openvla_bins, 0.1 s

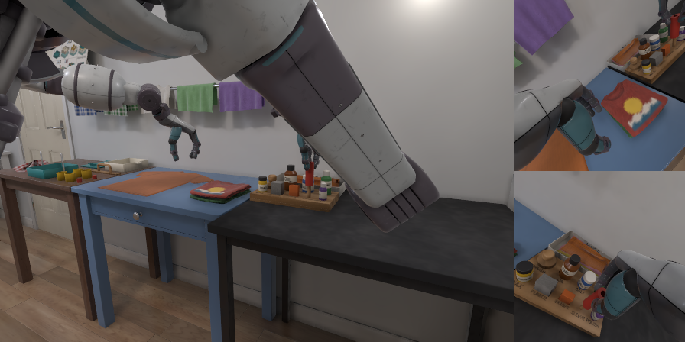R 186 -26 992, 4 98 20, 47 -19 86, 19, tips 21 37 153, 29 75 154, 6 77 154. L -286 -63 1103, 1 98 20, -68 16 -72, 60, tips 22 -18 153, 30 -98 154, 6 -98 154. Base. Camera 1120, -1 -98 -21

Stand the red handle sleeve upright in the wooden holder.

128 129 128 128 128 128 9 128 128 128 128 128 128 128 128 128 128 128 128 128 128 128 130 128 128 128 128 128 128 128 128 128 128 128 128
